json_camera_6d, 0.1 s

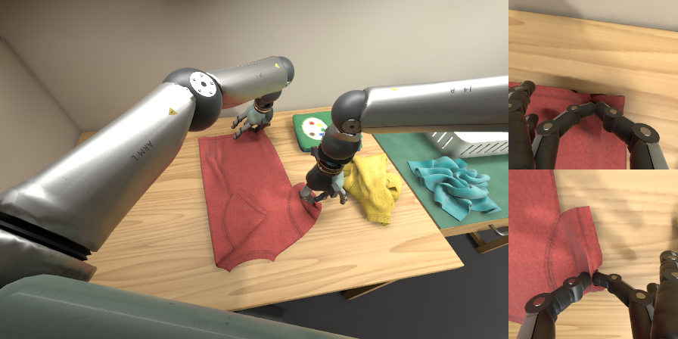R 177 86 635, 0 62 78, 97 -17 14, 0, tips 0 -11 143, 23 86 142, 0 5 143, -23 78 145. L 2 -155 840, -17 32 93, 96 -15 23, 0, tips 0 10 144, 23 -78 145, 0 -4 144, -23 -79 145. Base. Head 10 52. Camera 601, 0 -61 -79
{"right": {"position": [0.177, 0.086, 0.635], "rotation": [-0.223, -0.764, 0.605, 0.975, -0.173, 0.140], "gripper": 0.000, "thumb": [0.000, -0.011, 0.143], "index": [0.023, 0.086, 0.142], "middle": [0.000, 0.005, 0.143], "ring": [-0.023, 0.078, 0.145]}, "left": {"position": [0.002, -0.155, 0.840], "rotation": [-0.211, -0.935, 0.286, 0.963, -0.148, 0.225], "gripper": 0.000, "thumb": [0.000, 0.010, 0.144], "index": [0.023, -0.078, 0.145], "middle": [0.000, -0.004, 0.144], "ring": [-0.023, -0.079, 0.145]}, "base": [0.000, 0.000, 0.000], "head": [0.173, 0.906]}

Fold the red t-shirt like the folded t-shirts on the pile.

{"right": {"position": [0.174, 0.079, 0.626], "rotation": [-0.223, -0.763, 0.607, 0.975, -0.173, 0.140], "gripper": 0.000, "thumb": [0.000, 0.000, 0.139], "index": [0.023, 0.087, 0.141], "middle": [0.000, -0.009, 0.136], "ring": [-0.023, 0.078, 0.145]}, "left": {"position": [-0.001, -0.158, 0.835], "rotation": [-0.211, -0.934, 0.289, 0.963, -0.147, 0.227], "gripper": 0.000, "thumb": [0.000, 0.004, 0.141], "index": [0.023, -0.077, 0.146], "middle": [0.000, 0.002, 0.141], "ring": [-0.023, -0.077, 0.145]}, "base": [0.000, 0.000, -0.001], "head": [0.172, 0.906]}
